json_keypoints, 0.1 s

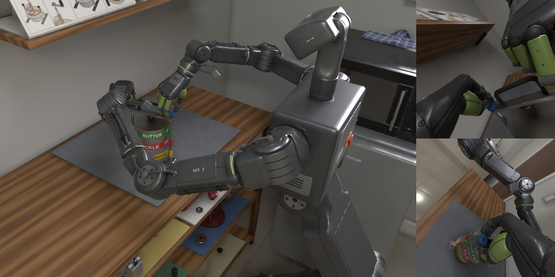R 506 -17 219, 18 -4 -98, 19 98 0, 30, tips 15 25 124, 24 70 125, 6 69 125, -10 40 64, -21 39 58. L 655 15 225, 28 -51 -81, -40 71 -58, 0, tips 15 -48 122, 25 -50 126, 6 -51 126, -10 -41 62, -21 -40 56. Base. Camera -190 975 933, 40 -73 -56, -86 -51 5
{"right": {"points": [484.6, -13.2, 337.5, 501.0, -41.9, 219.5, 510.5, 7.0, 219.4], "thumb": [14.7, 24.7, 123.8], "index": [24.3, 69.6, 125.4], "middle": [6.1, 69.4, 125.3], "ring": [-9.5, 40.3, 64.2], "little": [-21.3, 39.4, 58.3]}, "left": {"points": [621.0, 75.2, 322.6, 651.0, 21.7, 219.0, 658.9, 7.4, 230.6], "thumb": [15.2, -47.5, 122.1], "index": [25.1, -50.3, 125.8], "middle": [5.8, -51.2, 125.8], "ring": [-9.7, -41.4, 62.1], "little": [-21.1, -39.9, 56.2]}, "base": [0.0, 0.0, 0.000]}

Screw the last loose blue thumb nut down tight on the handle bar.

{"right": {"points": [486.2, -23.1, 336.5, 512.6, -43.1, 218.4, 501.7, 5.9, 218.4], "thumb": [14.8, 24.3, 123.9], "index": [24.3, 69.8, 125.4], "middle": [6.0, 69.1, 125.2], "ring": [-9.5, 40.3, 65.7], "little": [-21.1, 39.2, 58.8]}, "left": {"points": [621.6, 74.0, 318.2, 650.9, 21.0, 214.1, 658.9, 6.7, 225.6], "thumb": [15.7, -48.1, 122.0], "index": [23.0, -45.0, 124.2], "middle": [6.3, -45.1, 123.6], "ring": [-9.8, -41.4, 61.3], "little": [-21.5, -39.9, 55.6]}}
